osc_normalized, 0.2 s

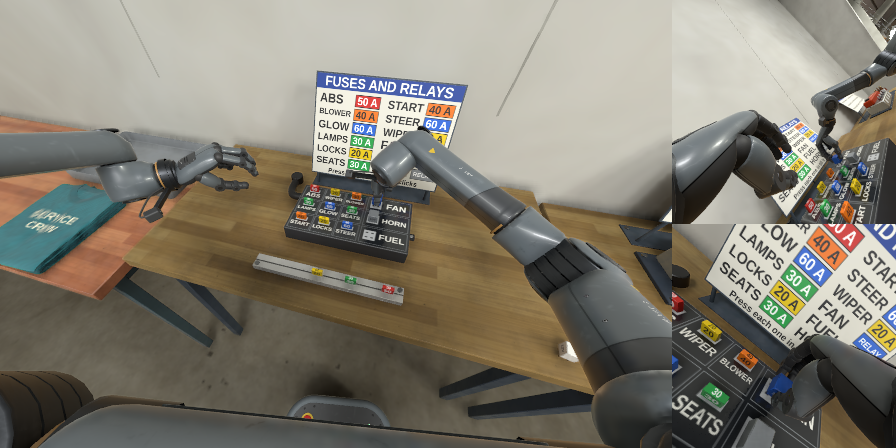R 671 -77 82, 1 -1 -100, 99 -14 1, 21, tips 16 27 123, 25 65 124, 6 65 124, -13 42 56. L 553 245 230, 37 -67 -65, -33 56 -76, 25, tips 16 -26 123, 25 -67 125, 6 -68 124, -13 -40 66. Base. Camera 127 6 582, 65 5 -76, 8 -100 0

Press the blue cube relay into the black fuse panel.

[-0.001, 0.000, -0.023, 0.000, 0.000, 0.000, 0.87, 0.000, 0.000, 0.000, 0.000, 0.000, 0.000, 0.000, 0.000, 0.000, 0.000, 0.000, 0.000, 0.000, 0.000, 0.000, 0.000, 0.000, 0.000, 0.47, 0.000, 0.000, 0.000, 0.000, 0.000, 0.000, 0.000, 0.000, 0.000, 0.000, 0.000, 0.000, 0.000, 0.000, 0.000]
